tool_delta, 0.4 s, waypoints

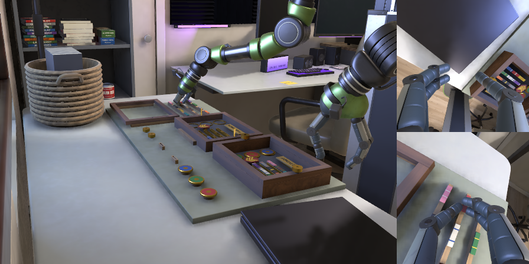R -68 418 1581, -28 75 60, 59 -36 73, 1, tips 0 -9 146, 12 7 146, -12 11 148. L 290 307 741, 0 100 0, -81 0 59, 47, tips 0 32 145, 12 -32 147, -12 -32 147. Base. Camera 1196, 1 33 94, 100 -2 0

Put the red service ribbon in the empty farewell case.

R515505457505495502499t500504499i500499500m500494498 L500500500500500500501t500500500i500500501m500500501 B500500500
